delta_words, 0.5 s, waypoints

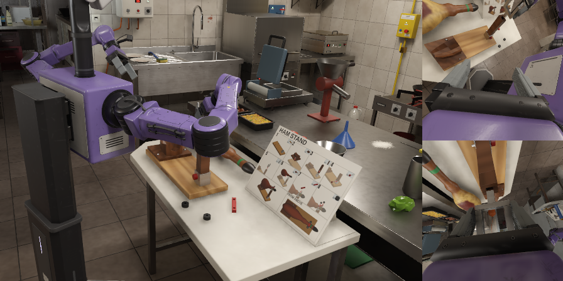R 2 464 1341, -34 76 55, -86 -2 -51, 76. L -335 349 1561, 57 68 -46, -24 -40 -89, 94. Base. Camera 774, 2 38 93, 100 -4 0

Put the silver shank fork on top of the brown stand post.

R down 12 near 2 tipaway 3 tipleft 1 close 10 L right 0 B500500500
